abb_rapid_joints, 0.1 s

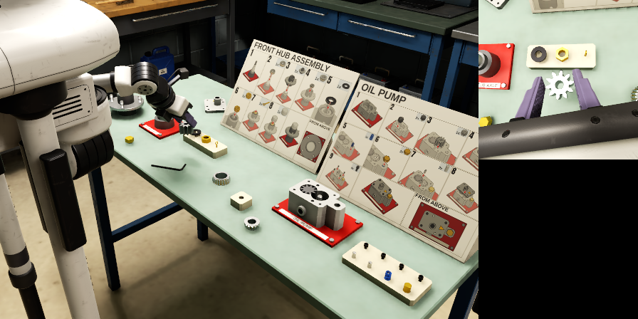R joints -99 87 84 141 118 71 -54, 651 169 119, 63 10 -77, 15 -99 0, 41. Torso joints 634. Base. Camera -131 -783 717, 62 59 -51, 69 -72 1
MoveAbsJ [-98.6,87.3,83.7,140.7,118.3,71.4,-54.3], vmax, fine, tool0;
g_MoveTo 40.8;
Set_torso [633.9];
Set_base [0.0,0.0,0.0];

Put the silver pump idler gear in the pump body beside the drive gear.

MoveAbsJ [-92.9,87.8,82.7,142.6,116.8,71.1,-53.6], vmax, fine, tool0;
g_MoveTo 30.9;
Set_base [0.0,0.3,0.0];
